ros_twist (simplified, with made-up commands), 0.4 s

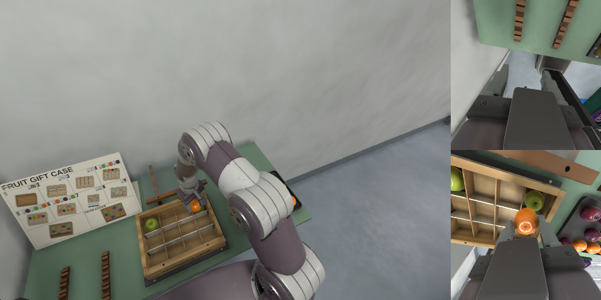R 453 -80 126, 0 -1 -100, 43 -90 1, 52. L 244 408 169, -1 0 -100, 0 -100 0, 70. Base. Camera 16 -31 884, 63 -28 -72, -40 -92 0

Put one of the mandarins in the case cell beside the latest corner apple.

right_twist: {linear: {x: 0.045, y: 0.216, z: -0.003}, angular: {x: -0.01, y: 0.00, z: -0.16}}
right_gripper: {position: 0.048}
left_twist: {linear: {x: 0.000, y: 0.000, z: 0.000}, angular: {x: 0.00, y: 0.00, z: 0.00}}
left_gripper: {position: 0.070}
cmd_vel: {linear: {x: 0.000, y: 0.000}, angular: {z: 0.000}}
